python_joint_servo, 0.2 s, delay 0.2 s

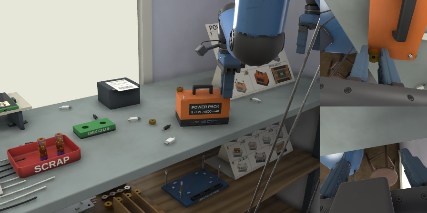R joints 40 2 113 0 -115 -40, 351 -443 188, 0 0 -100, 0 -100 0, 94. L joints -41 2 98 0 -99 -85, 359 -22 102, 0 0 -100, 81 -59 0, 21. Torso joints 830. Base. Camera -272 706 417, 75 -56 -36, -60 -80 0
right.servo_j([0.698, 0.035, 1.968, 0.000, -2.001, -0.699])
right.gripper.move(0.094)
left.servo_j([-0.708, 0.027, 1.703, -0.003, -1.730, -1.491])
left.gripper.move(0.021)
torso.move(0.830)
base.move(0.000, 0.000, 0.000)

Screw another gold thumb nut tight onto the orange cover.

right.servo_j([0.698, 0.034, 1.969, 0.000, -2.002, -0.699])
left.servo_j([-0.709, 0.028, 1.700, -0.004, -1.735, -2.444])
left.gripper.move(0.012)
